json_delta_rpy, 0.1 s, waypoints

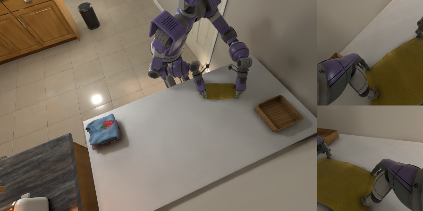R 340 -102 817, 28 29 -92, 65 -76 -5, 46, tips 15 6 124, 15 91 125, 6 44 74, -10 41 66. L 508 26 818, -2 4 -100, -64 77 5, 43, tips 15 -8 124, 15 -88 125, 7 -44 74, -10 -40 66. Base. Camera 565 -756 1833, -37 30 -88, 75 66 -9

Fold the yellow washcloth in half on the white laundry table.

{"right": {"position": {"x": -1.3, "y": 1.5, "z": -2.0}, "rotation": {"roll": 0.0, "pitch": 0.2, "yaw": -0.1}, "grip": 0.49, "thumb": {"thumb_x": -0.1, "thumb_y": -1.9, "thumb_z": 1.0}, "index": {"index_x": 0.0, "index_y": -1.1, "index_z": 1.0}, "middle": {"middle_x": 0.0, "middle_y": -0.1, "middle_z": 0.0}, "ring": {"ring_x": 0.0, "ring_y": 0.0, "ring_z": -0.7}}, "left": {"position": {"x": -2.6, "y": 3.0, "z": -2.0}, "rotation": {"roll": -0.4, "pitch": 0.0, "yaw": 0.0}, "grip": 0.51, "thumb": {"thumb_x": 0.1, "thumb_y": 5.2, "thumb_z": 0.0}, "index": {"index_x": 0.0, "index_y": -1.4, "index_z": 0.0}, "middle": {"middle_x": 0.0, "middle_y": 0.1, "middle_z": -0.5}, "ring": {"ring_x": 0.0, "ring_y": 0.0, "ring_z": -0.5}}, "base": {"forward": -0.3, "left": 0.2, "turn_left": 0.0}}
